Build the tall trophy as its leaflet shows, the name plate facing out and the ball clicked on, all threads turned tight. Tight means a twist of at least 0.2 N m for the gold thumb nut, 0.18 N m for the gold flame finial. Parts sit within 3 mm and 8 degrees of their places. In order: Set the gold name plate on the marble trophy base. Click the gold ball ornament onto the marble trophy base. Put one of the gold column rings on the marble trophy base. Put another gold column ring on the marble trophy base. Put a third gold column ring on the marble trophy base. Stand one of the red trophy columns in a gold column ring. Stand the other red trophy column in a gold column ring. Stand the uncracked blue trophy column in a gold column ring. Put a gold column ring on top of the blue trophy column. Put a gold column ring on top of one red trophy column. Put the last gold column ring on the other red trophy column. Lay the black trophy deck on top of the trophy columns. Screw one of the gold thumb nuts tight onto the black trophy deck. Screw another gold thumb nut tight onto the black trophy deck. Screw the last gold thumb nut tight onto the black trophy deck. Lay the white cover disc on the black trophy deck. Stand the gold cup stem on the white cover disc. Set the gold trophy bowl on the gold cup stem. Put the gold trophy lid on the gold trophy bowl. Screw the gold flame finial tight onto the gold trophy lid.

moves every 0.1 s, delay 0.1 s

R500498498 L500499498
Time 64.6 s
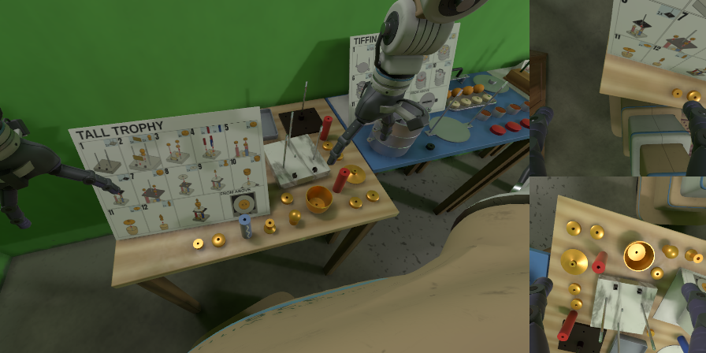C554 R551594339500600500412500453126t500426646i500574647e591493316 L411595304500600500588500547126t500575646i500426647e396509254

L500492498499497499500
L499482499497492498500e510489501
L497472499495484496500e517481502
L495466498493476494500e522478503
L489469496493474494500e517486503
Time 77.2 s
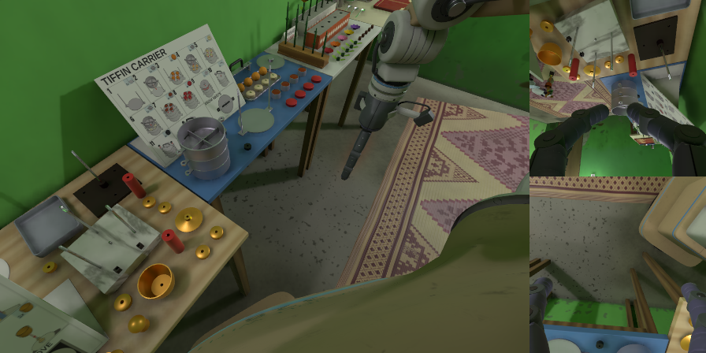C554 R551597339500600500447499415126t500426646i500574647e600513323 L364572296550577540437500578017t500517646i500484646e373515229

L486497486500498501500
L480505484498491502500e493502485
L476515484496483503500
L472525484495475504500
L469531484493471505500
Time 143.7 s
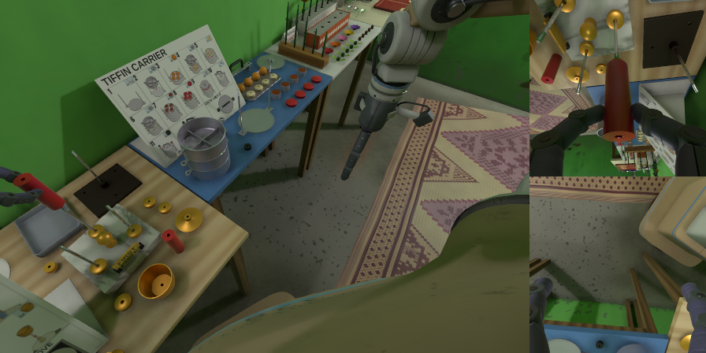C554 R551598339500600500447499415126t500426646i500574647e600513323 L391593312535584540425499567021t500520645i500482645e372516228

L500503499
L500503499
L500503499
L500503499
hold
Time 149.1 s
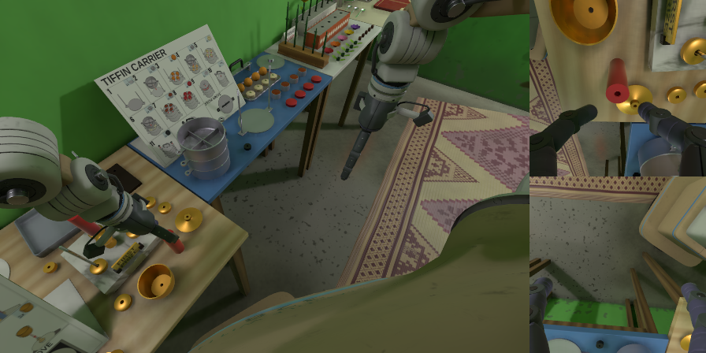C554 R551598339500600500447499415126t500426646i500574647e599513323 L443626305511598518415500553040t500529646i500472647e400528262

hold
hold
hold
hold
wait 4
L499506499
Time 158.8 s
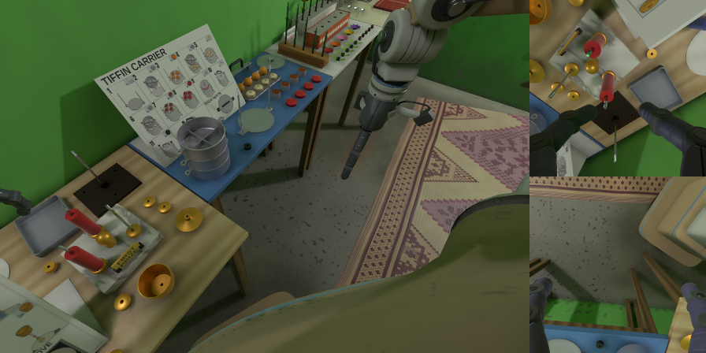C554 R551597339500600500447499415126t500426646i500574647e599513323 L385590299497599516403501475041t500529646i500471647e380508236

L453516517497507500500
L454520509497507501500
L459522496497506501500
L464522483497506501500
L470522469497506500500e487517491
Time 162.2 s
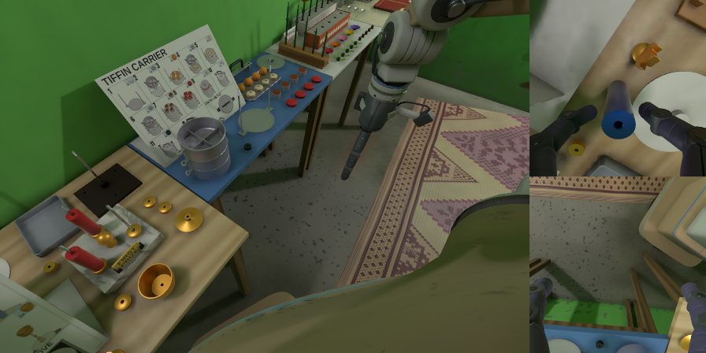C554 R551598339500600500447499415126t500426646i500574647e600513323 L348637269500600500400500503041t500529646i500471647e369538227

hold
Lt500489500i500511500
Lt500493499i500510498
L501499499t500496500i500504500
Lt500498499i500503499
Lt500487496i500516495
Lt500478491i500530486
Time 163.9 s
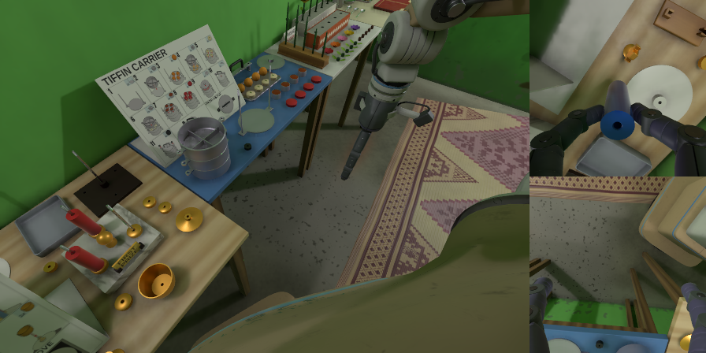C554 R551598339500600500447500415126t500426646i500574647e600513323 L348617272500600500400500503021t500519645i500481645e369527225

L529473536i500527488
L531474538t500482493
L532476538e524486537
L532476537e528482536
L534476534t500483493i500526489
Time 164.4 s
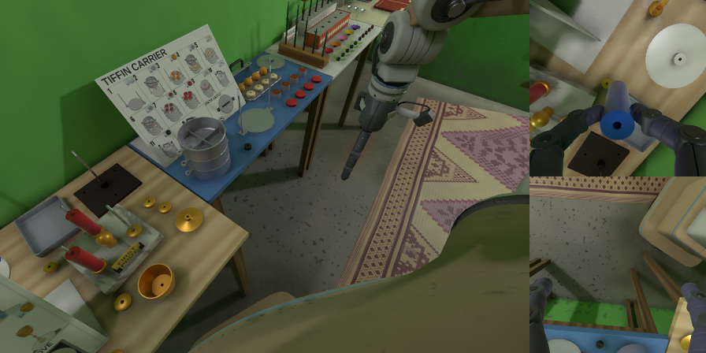C554 R551598339500600500447500415126t500426646i500574647e600513323 L364604292500600500400500503021t500519645i500481646e379519241

L537477530e529486529
L540476526i500525489e528487525
L543476522e527485520
L545477518e527483516
L546478514e527482513
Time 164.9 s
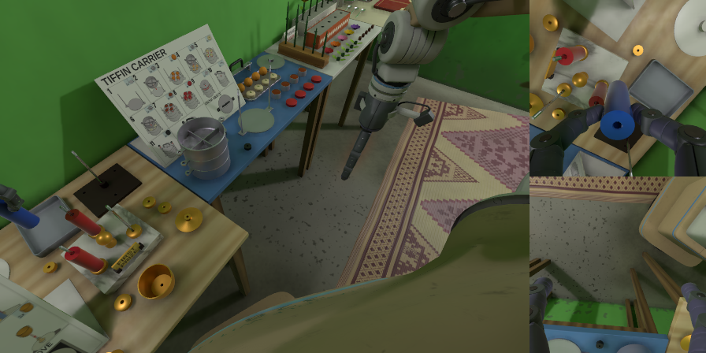C554 R551598339500600500447499415126t500426646i500574647e600513323 L386592306499600500400499503021t500519645i500481646e393510252

L548479511500500499500e526484511
L549481510e527488512
L547488510e527491512
L542496509e525496512
L531503506
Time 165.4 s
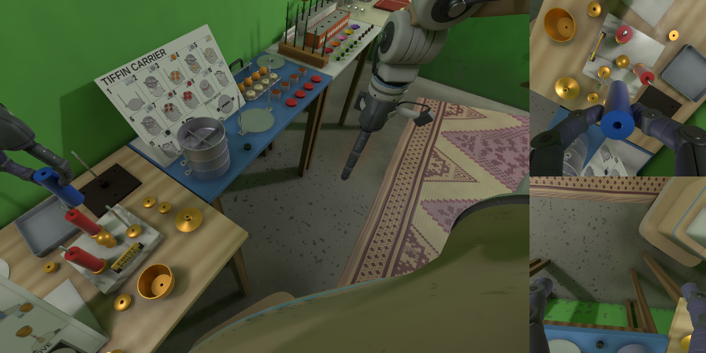C554 R551598339500600500447499415126t500426646i500574647e599513323 L410585312499600500400499503021t500519645i500481646e406504258

L518510502
L507511500
L501509499
L500504498
hold
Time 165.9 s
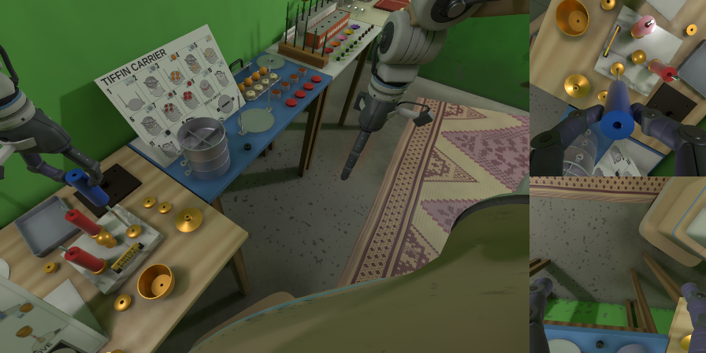C554 R551598339500600500447499415126t500426646i500574647e599513323 L415589314500600500400500503021t500519645i500481646e408506260

hold
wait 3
L499500497
hold
hold
hold
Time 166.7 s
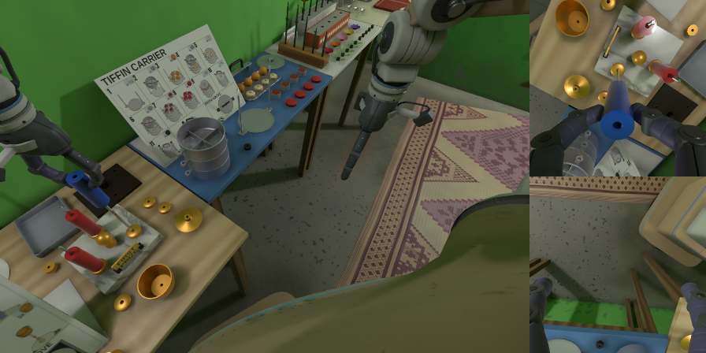C554 R551598339500600499447499415126t500426646i500574647e599513323 L415590313500600500400500503021t500519645i500481646e407507259

L499504498
L499510497500500499500
L499509497
L499505498
L500503498
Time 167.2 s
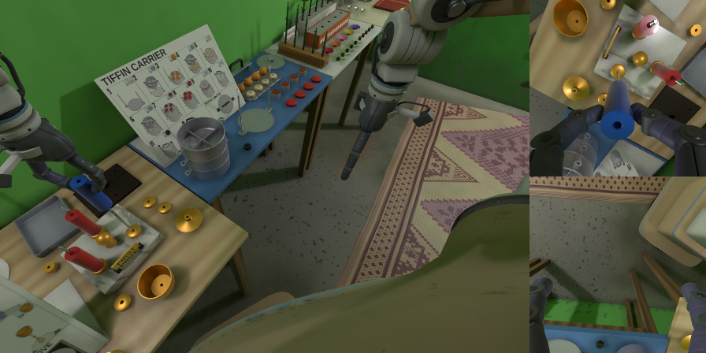C554 R551598339500600499447499415126t500426646i500574647e599513323 L415593313501600500400501503021t500519645i500481646e406508260

L500503498
L500503498
L499503498
hold
L500500498
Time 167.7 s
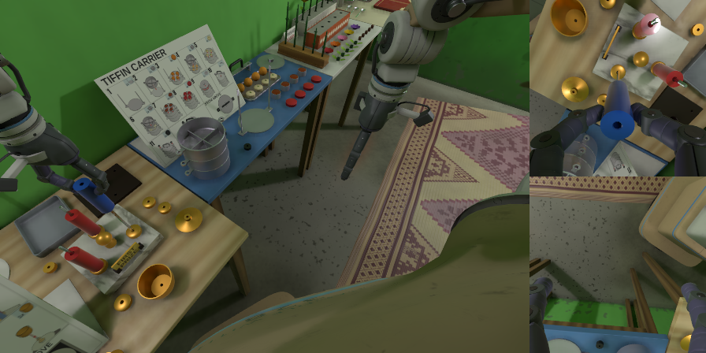C554 R551598339500600499447499415126t500426646i500574647e599513323 L415595313501600500400501503021t500519645i500481646e405510260

hold
hold
L500509498
L500521498
L500532498
L500538498
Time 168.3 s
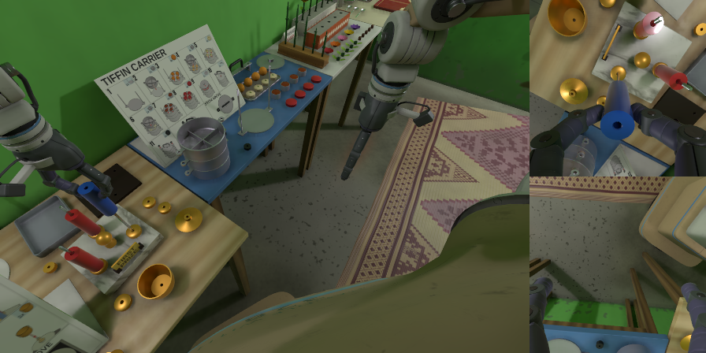C554 R551598339500600500447499415126t500426646i500574647e599513323 L415602313501600499400501503021t500519645i500481646e404515262

L500540498
L499540498
L500534499
L500526499
L500516498
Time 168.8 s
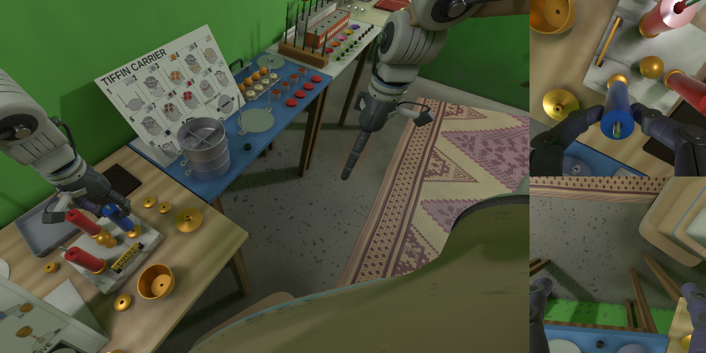C554 R551598339500600500447499415126t500426646i500574647e599513323 L415622313501600499400501503021t500519645i500481646e405528265

L499508498
L500503498
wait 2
Lt500487496i500519493
Lt500496499i500507498
Lt500501500i500499500
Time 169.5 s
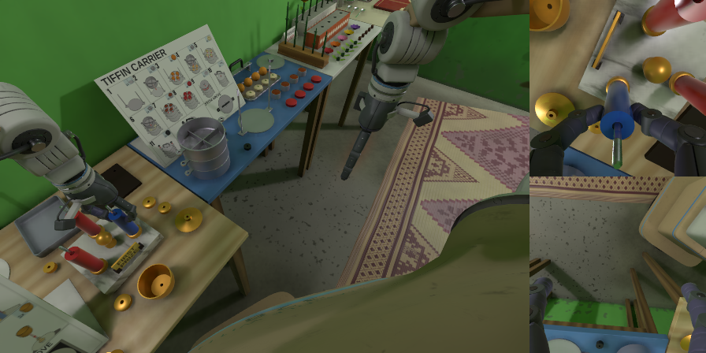C554 R551598339500600499447499415126t500426646i500574647e599513323 L415626313501600500400501503023t500520646i500481646e405530265

Lt500503500i500497500
Lt500505500i500495500
Lt500512500i500488500
hold
hold
hold
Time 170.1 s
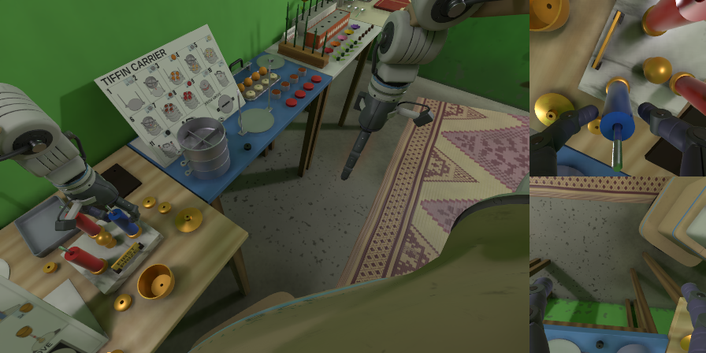C554 R551598339500600499447499415126t500426646i500574647e599513323 L415626313501600500400501503046t500532646i500469646e405530265

Li500499501
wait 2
L500496498
L500489498
L499482498
L499471497500498500500
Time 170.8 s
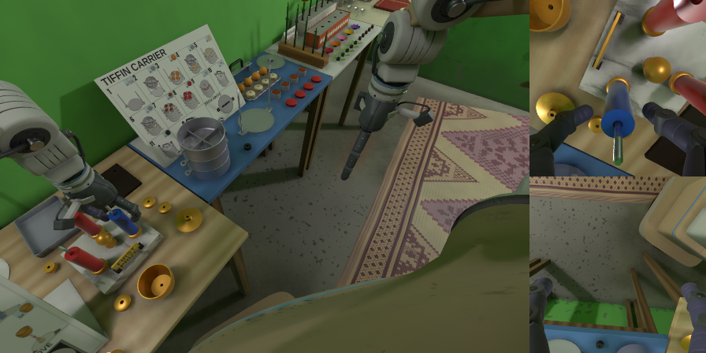C554 R551598339500600499447499415126t500426646i500574647e599513323 L415623313501600500400501503049t500533646i500467647e404527264

L500465493501494500500e495476493
L501476484502486500500e486480488
L502492475503478500500e478493485
L502502469504472501500e473504483
L502507466504469501500e475510484
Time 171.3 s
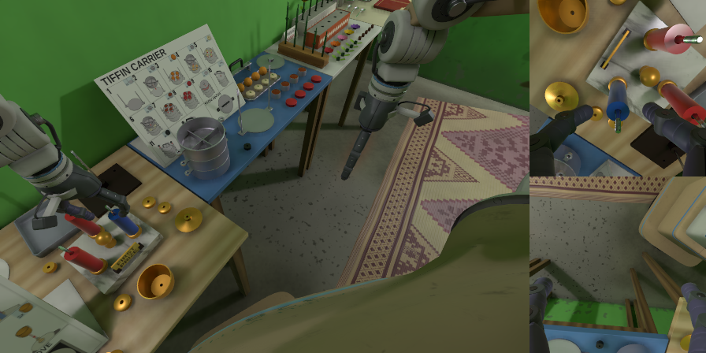C554 R551598339500600499447499415126t500426646i500574647e599513323 L416613306500600504402500479049t500533646i500467647e394520257

L503509465504467502500e481509487
L504511464504466502500
L504510465504467503500
L504511465503466503500e499505500
L503513467503465504500e506501506
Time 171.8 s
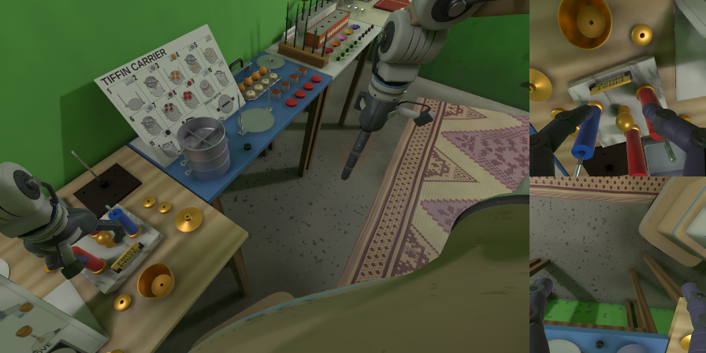C554 R551597339500600499447499415126t500426646i500574647e599513323 L417619288491599510432501427049t500533646i500467647e387524252

L503517469502466504500e510507510
L503526472501470504500
L502533477501475503500
L501536484500486502500
L500536490500495501500
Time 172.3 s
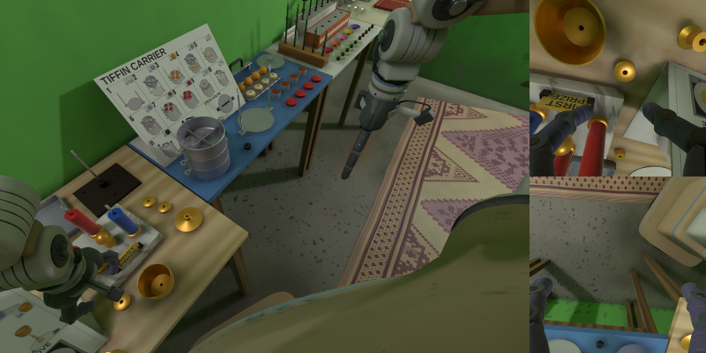C554 R551597339500600499447499415126t500426646i500574647e599513323 L418632274480598505478500403049t500533646i500467647e392535257

L500528495
L500518498
L500508499
L500502499
hold
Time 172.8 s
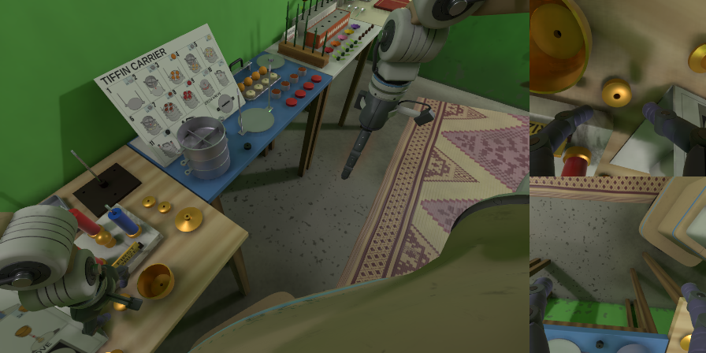C554 R551597339500600500447499415126t500426646i500574647e599513323 L418643273479598504479500402049t500533646i500467647e393542258

hold
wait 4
L500509499
L500519499
L500518499
L500511499
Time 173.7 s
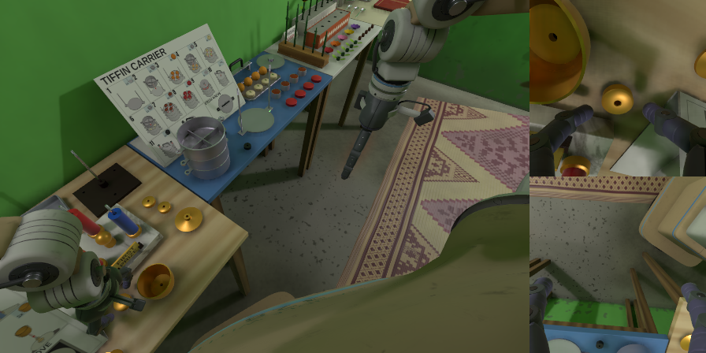C554 R551597339500600499447499415126t500426646i500574647e599513323 L418648273479598504479500402049t500533646i500467647e394547258

hold
L500501498
hold
hold
Lt500495501i500506500
Lt500499500i500503499
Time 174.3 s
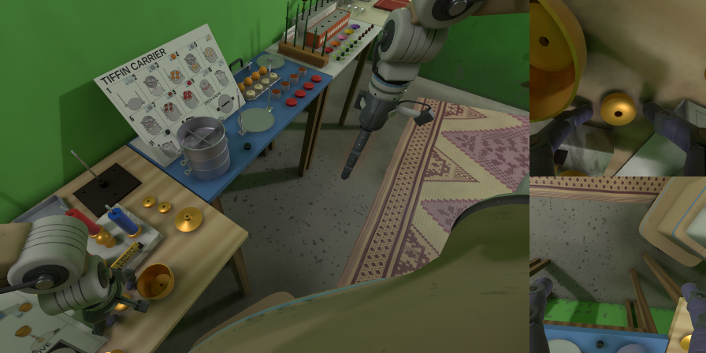C554 R551597339500600499447499415126t500426646i500574647e599513323 L418650273479598505479500402049t500533646i500467647e394548257

Lt500493498i500513497
Lt500485496i500523493
L499497499t500480494i500529490e501496501
L499489499t500483495e500491501
L500479500500501500500t500488497i500516496e497483501
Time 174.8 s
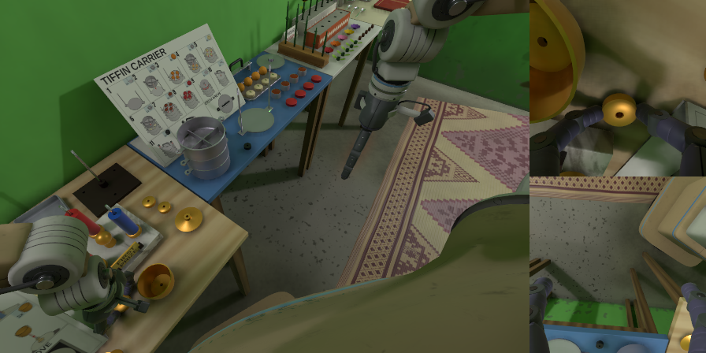C554 R551597339500600499447499415126t500426646i500574647e599513323 L418650273479598504479500402029t500525644i500479644e394548258

L500466501500504500500t500494499i500508499e497474501
L499455504500507500500t500493499i500510498e495465499
L499452510500508500500t500491498i500514496e496463498
L498453517500508500500t500488496i500517494e499464497
L497459526499507500500t500486496i500519493e504466499
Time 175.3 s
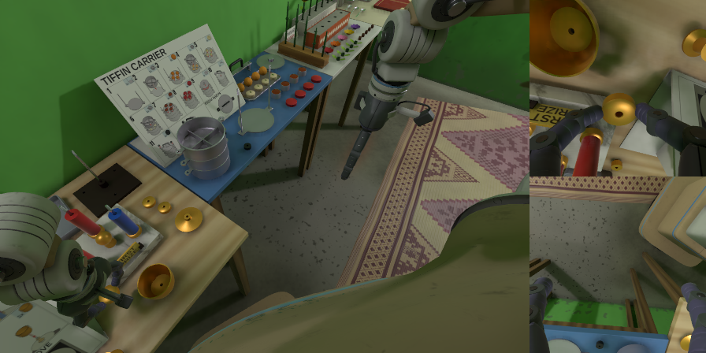C554 R551598339500600499447499415126t500426646i500574647e599513323 L418631277480598507469501405029t500525645i500479645e392530257

L497465533499507500500t500484495i500522492e511466502
L497469539500508500500t500486496i500519493e514472504
L496473540500508500500t500493498i500511497e515480505
L496473542500508500500t500495498i500509497e515486506
L496474540500507500500e516490507
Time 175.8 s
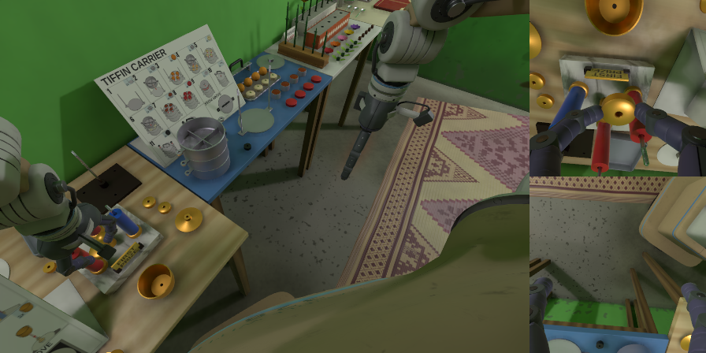C554 R551598339500600500447499415126t500426646i500574647e599513323 L417615294481598508458500409029t500524645i500479645e397517258

L496476535501506500500i500509497e516492507
L497480528501506500500t500491498i500511497e515493506
L498486519501504500500
L499491511501502500500
L499496504
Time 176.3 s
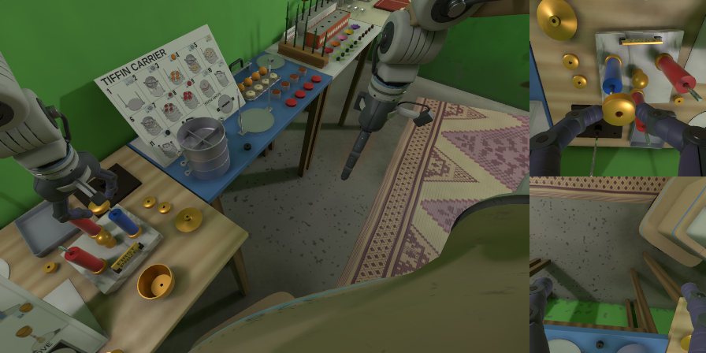C554 R551598339500600500447499415126t500426646i500574647e599513323 L415604312483598510448500415029t500524645i500478646e405513261

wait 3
Lt500493498i500511497
hold
hold
L499499498i500510497
hold
hold
L500499498
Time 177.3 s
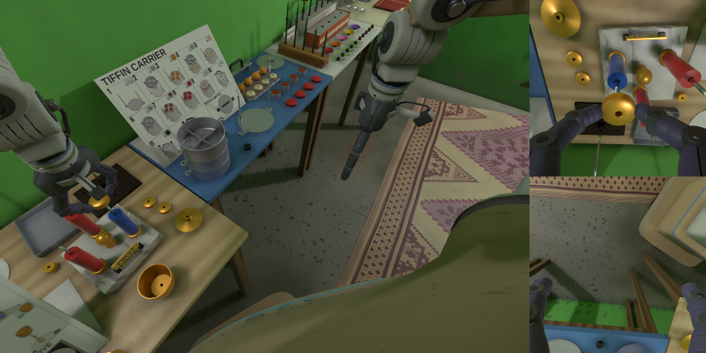C554 R551598339500600499447499415126t500426646i500574647e599513323 L415604313483598511448500415029t500524645i500478646e405513261

L500500498
L500504498
L501509499501500500500
L501508499
L500505499
L499503498
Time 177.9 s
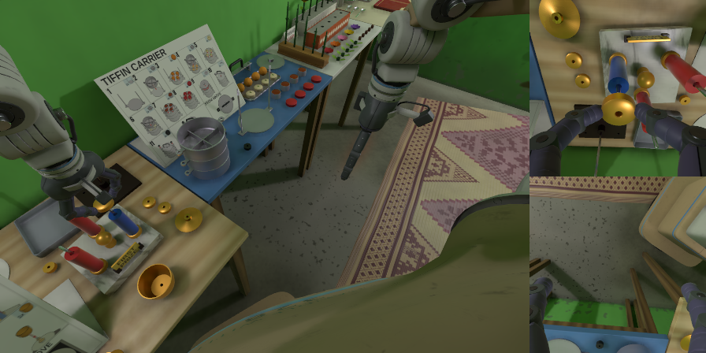C554 R551598339500600499447499415126t500426646i500574647e599513323 L416607313483598511448501415029t500524645i500478646e405515262

L499503498
L500503498
L500503499
hold
hold
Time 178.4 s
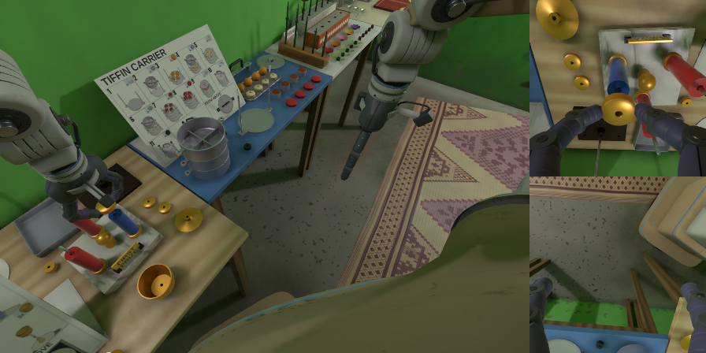C554 R551598339500600499447499415126t500426646i500574647e599513323 L416609313483598512447501415029t500524645i500478646e405517262

hold
L500504498
L500510498
L500516498
L499518499
L499513499
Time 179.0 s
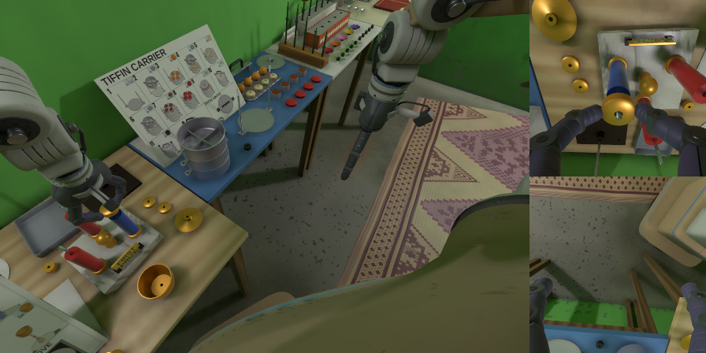C554 R551598339500600499447499415126t500426646i500574647e599513323 L416615313483598511447501415029t500524645i500478646e405521263

L499505498
L500501498
Lt500491498i500513496
Lt500490497i500516495
Lt500488496i500518493
Lt500490497i500515495
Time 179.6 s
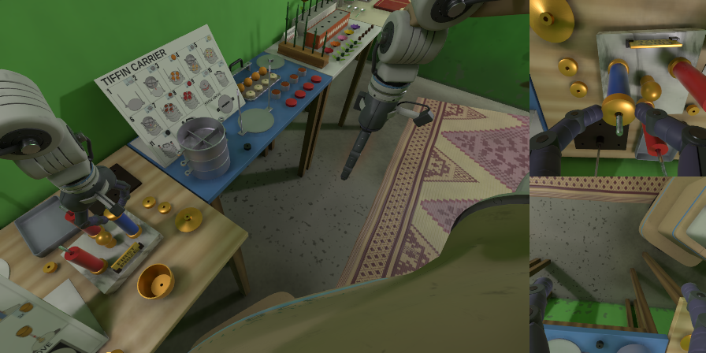C554 R551598339500600499447499415126t500426646i500574647e599513323 L415617313482598512448501415029t500524645i500479645e405522264

Lt500497499i500505499
Lt500501500i500499500
Lt500503500i500496500
Lt500505500i500495500
L500499498t500506500i500493500
L500498498t500504501i500494501
hold
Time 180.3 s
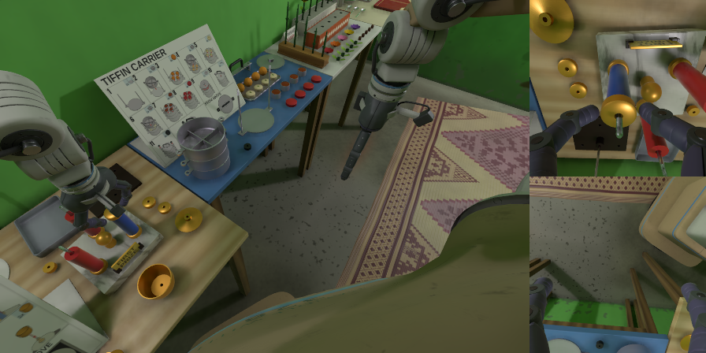C554 R551598339500600499447499415126t500426646i500574647e599513323 L416617313483598512447501415043t500531646i500471646e405522264

hold
hold
L500497498
L503492496
L506486492
L508474486
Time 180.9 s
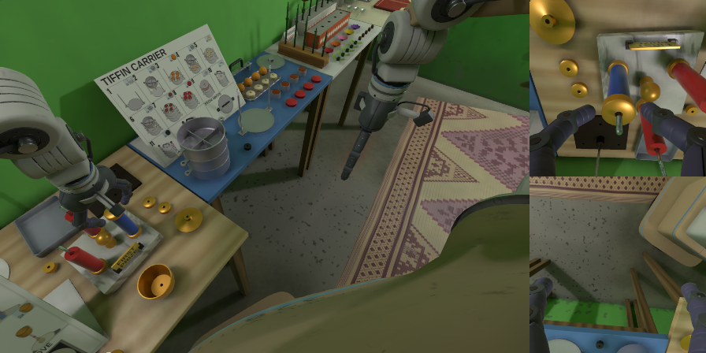C554 R551598339500600499447499415126t500426646i500574647e599513323 L417615312483598512447501415045t500531646i500470646e404520263

L510463480e498471490
L510458477e498467487
L510458476e502464485
L509462479e504467485
L507468482499500500500
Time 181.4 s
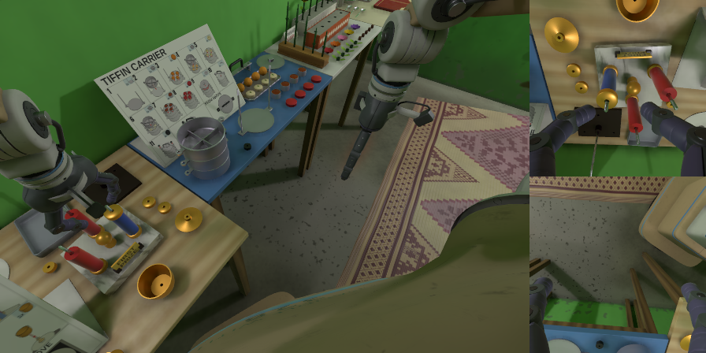C554 R551597339500600499447499415126t500426646i500574647e599513323 L422595302482598513447501415045t500531646i500470646e403503255

L505475486
L503483490e504487494
L501491494e504491497
hold
hold
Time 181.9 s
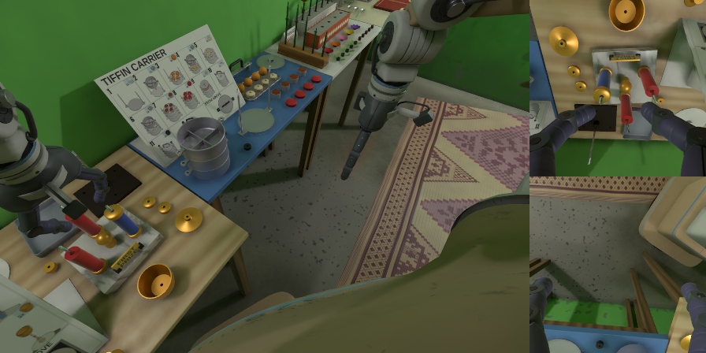C554 R551598339500600499447499415126t500426646i500574647e599513323 L424587298482598512447501415045t500531646i500470646e404497252

hold
B500501502
B501505510
B501511522
B502517533
B502522544
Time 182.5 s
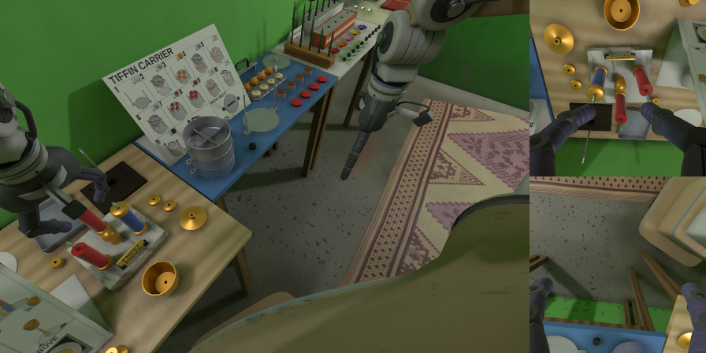C554 R550598339499600499447499415126t500426646i500574647e598513323 L423587297482598511447500415045t500531646i500470646e403497251

B502527553
B502532562
B502535569
B502538575
B502540579
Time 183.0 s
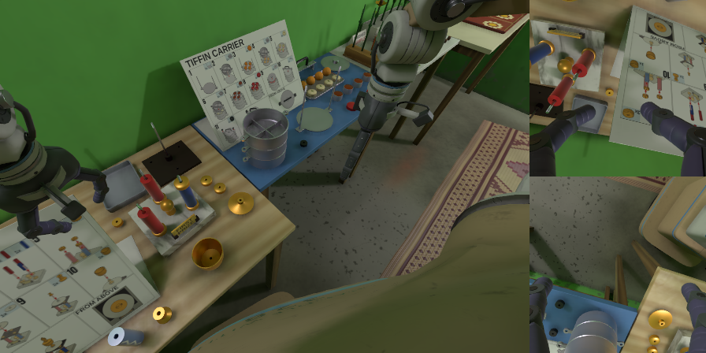C554 R550598339500600499447499415126t500426646i500574647e599513323 L423587297482598512447501415045t500531646i500470646e403497251

B503541581
B503541580
B502540577
B502538574
B502535569
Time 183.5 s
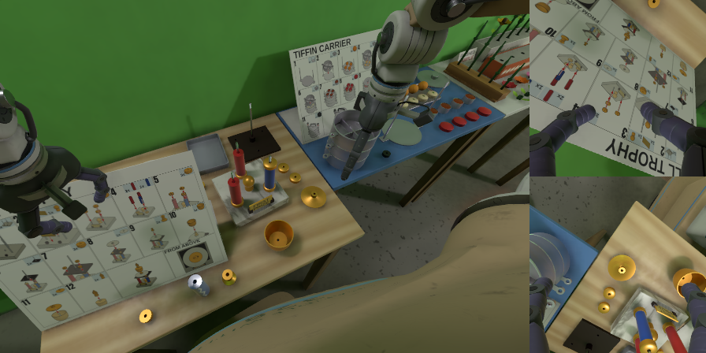C554 R551598339500600499447499415126t500426646i500574647e595513324 L424588297483598512447501415045t500531646i500470646e402497248

B502532563
B502528554
B502522543
B501517533
B501511522
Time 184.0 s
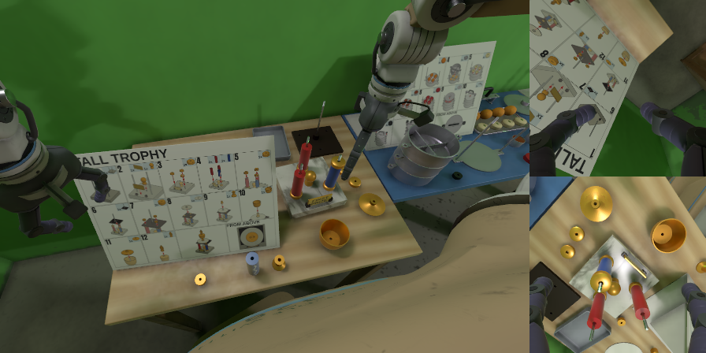C554 R551598339500600499447500415126t500426646i500574647e598513324 L424588297483598512447501415045t500531646i500470646e404497251

hold
L501499500
hold
hold
hold
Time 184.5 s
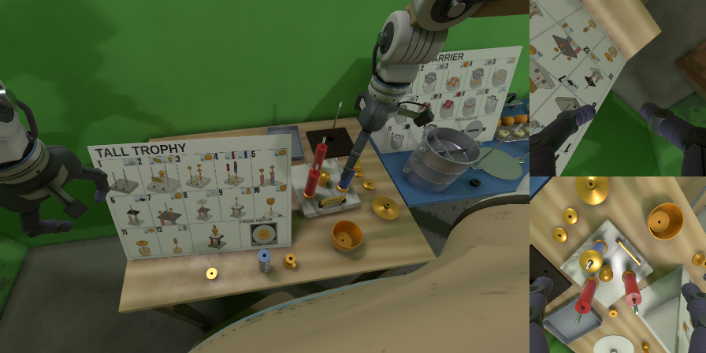C554 R551598339500600499447499415126t500426646i500574647e599513323 L424587298482598512447501415045t500531646i500470646e404497252

hold
R502497499t500510500i500490500
R507498500t500512500i500488500
R514506501t500511500i500489500
R521517502t500508499i500490499
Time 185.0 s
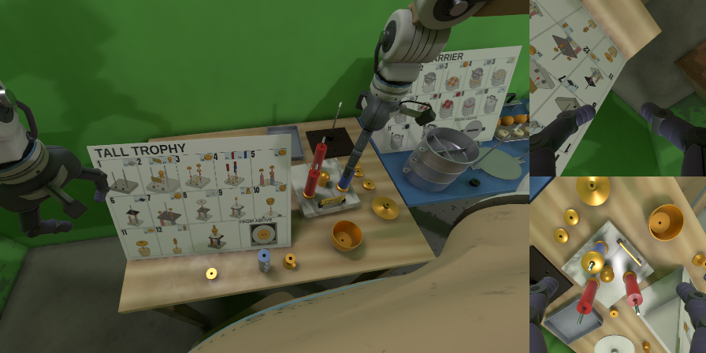C554 R553598339500600500447499415111t500436646i500564647e602515322 L424588298482598512447501415045t500531646i500470646e404497252

R528527503t500506500i500489500
R533533505t500505500i500489500
R532537507t500506500i500488500
R529538511t500507500i500489500e510525495
R523539519t500508500i500489500e501523502
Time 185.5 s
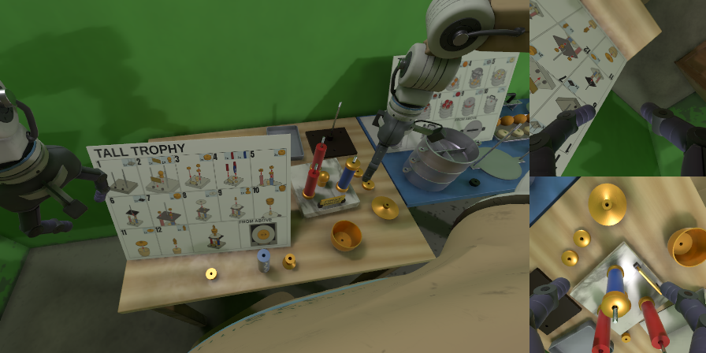C554 R566613342499600499447498415089t500444646i500550647e610525318 L424587298482598512447501415045t500531646i500470646e404497252

R516538526t500508500i500488500e494519509
R509538531t500508500i500489500e483517516
R503536534t500508500i500495500e477517519 Le501502502
R500531531t500508500i500496500
R499527527502499500500t500510500
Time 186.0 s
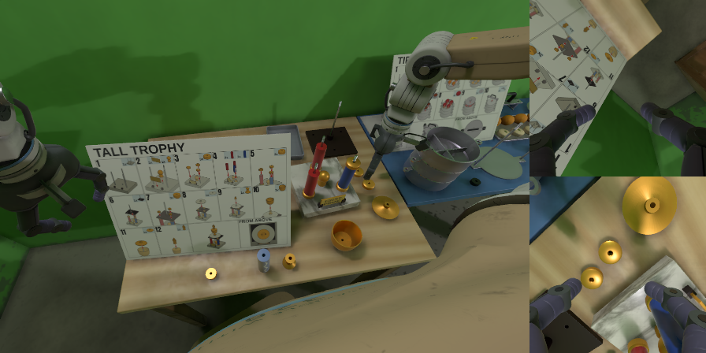C554 R574635358500600498447498415060t500458646i500534647e602537325 L424587298482598512447501415045t500531646i500470646e403497252

R499519520t500503500i500493499
R499512512502500500500t500511498i500481495
R498505505t500504499i500495499
Rt500502500i500505501
R499498499
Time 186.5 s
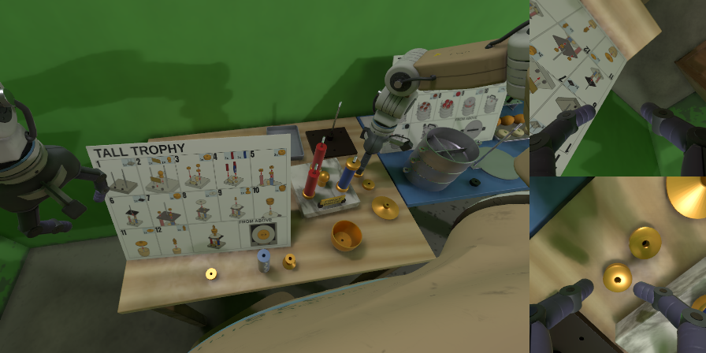C554 R574644366500600499447499415037t500469645i500523645e597540328 L424587297482598512447501415045t500531646i500470646e403497252

hold
hold
hold
R499498499
R498498499
hold
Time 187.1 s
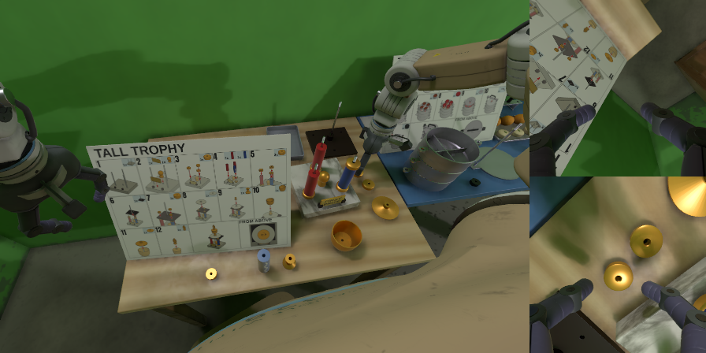C554 R574644366500600500447500415048t500467646i500532647e597540328 L424587297482598512447501415045t500531646i500470646e403497252

hold
hold
R500509498
R499518498
R499517499
R499510499
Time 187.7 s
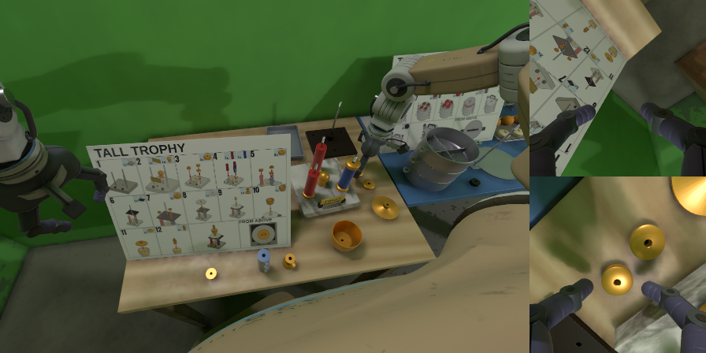C554 R574648366500600499447499415048t500467646i500532647e595542329 L424587298482598512447501415045t500531646i500470646e403497252

hold
hold
R500498499
hold
Rt500506500i500494500
Rt500502500i500497500
